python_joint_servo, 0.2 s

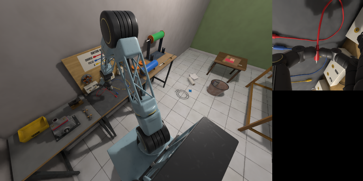R joints 10 32 9 117 -5 10 -23, 741 -20 96, 37 4 -93, 84 41 36, 4, tips 0 -15 158, 30 98 176, 0 12 159, -30 95 177. Torso joints 531. Base. Camera 1 155 830, 52 -41 -75, -62 -78 0
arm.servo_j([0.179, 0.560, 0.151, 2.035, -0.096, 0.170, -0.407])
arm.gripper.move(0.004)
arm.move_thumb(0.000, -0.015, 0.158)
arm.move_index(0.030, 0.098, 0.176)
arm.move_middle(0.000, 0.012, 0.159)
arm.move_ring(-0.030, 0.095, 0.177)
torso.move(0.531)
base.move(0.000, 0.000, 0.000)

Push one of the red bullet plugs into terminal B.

arm.servo_j([0.347, 0.588, 0.303, 2.025, -0.058, 0.156, -0.601])
arm.gripper.move(0.000)
arm.move_thumb(0.000, 0.002, 0.148)
arm.move_middle(0.000, -0.018, 0.134)
